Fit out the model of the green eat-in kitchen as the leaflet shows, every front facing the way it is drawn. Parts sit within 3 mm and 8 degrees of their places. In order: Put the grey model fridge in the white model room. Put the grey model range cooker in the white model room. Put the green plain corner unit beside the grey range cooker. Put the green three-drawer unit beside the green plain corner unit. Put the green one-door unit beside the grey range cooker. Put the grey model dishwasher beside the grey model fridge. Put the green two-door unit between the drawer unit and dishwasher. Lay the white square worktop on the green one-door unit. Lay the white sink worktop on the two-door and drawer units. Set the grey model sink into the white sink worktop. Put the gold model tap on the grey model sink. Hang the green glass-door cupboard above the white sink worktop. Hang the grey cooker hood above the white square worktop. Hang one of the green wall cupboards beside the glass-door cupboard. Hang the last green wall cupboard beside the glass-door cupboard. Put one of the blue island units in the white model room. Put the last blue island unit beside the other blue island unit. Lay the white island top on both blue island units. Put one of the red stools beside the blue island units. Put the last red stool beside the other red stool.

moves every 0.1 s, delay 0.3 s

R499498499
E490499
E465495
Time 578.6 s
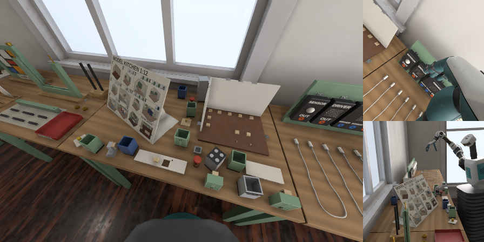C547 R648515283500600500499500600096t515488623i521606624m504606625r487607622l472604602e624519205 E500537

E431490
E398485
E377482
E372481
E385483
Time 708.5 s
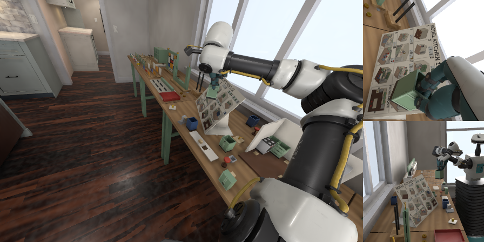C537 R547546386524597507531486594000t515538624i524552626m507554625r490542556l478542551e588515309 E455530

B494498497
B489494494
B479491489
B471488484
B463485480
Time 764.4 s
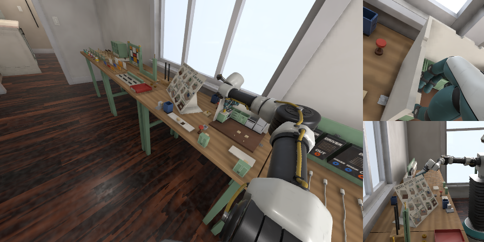C537 R588588420494599514580496560026t514526624i524567625m506568625r490540566l478539559e590542316 E455530

Rt501477496i494519496m501494468
Rm501501484
hold
Rt500499500m500500498
R501496497t499510501i499495501
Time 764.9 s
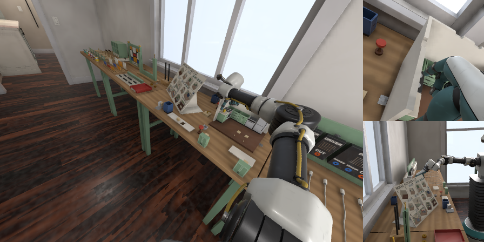C537 R588588420494599514580496560065t515492624i518603625m506543580r490540566l478539559e590542317 E455530

R500487496t500517502i500489502
R499475495i500484501
R496459493499497499500t500511500i500487500
R493450491498493498500t500510500i500489500
R479449491495483495500t500512500i500488500
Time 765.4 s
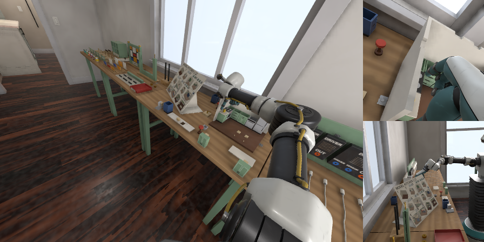C537 R589587420494599514580496560059t515498625i515599625m506544574r490540566l478539559e590542316 E455530

R464457491492474491500t500511500i500488500
R449467491490467488500t500502500i500497500l501500500
R442477490491466487500t501516497i501484497m500500498r500500498l501500499
R438489490493466487500t500502500i500497500m501500500r500500501l501500500
R437499490494467486500t500501500i500498500m500500501r500500501
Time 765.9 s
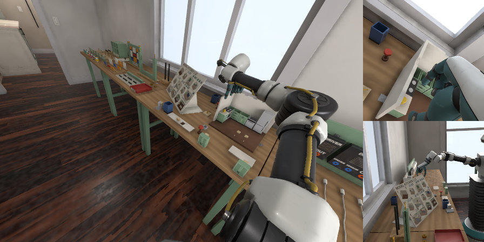C537 R581567417499600507567496574030t515516625i515577626m506544574r490540566l478539559e587529315 E455530

R439510491496468486500i499505501m500500501r500500501l500500501
R440519491498469487500
R443527491499471488500
R446532491501472488500
R449537492502473488500
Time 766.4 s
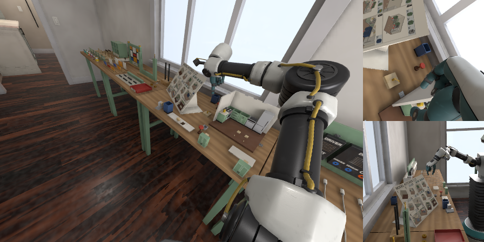C537 R553563413521598500516496599022t515521624i515572625m506544574r490540566l479539559e578515314 E455530

R453541492503474490500
R457545493504475491500
R461547494504476491500
R467546495505478492500
R473543495505480493500
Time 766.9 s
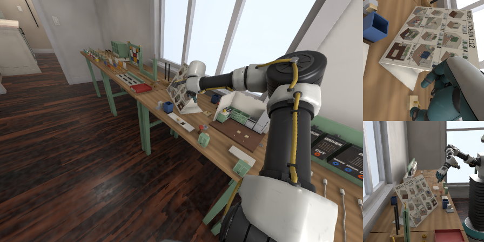C537 R528579410539591515469497595023t515521624i515573625m506544574r490540566l479539560e569513318 E455530

R482536496505483495500
R490526499504487497500
R496514500503493499500
R499504499501497500500
hold
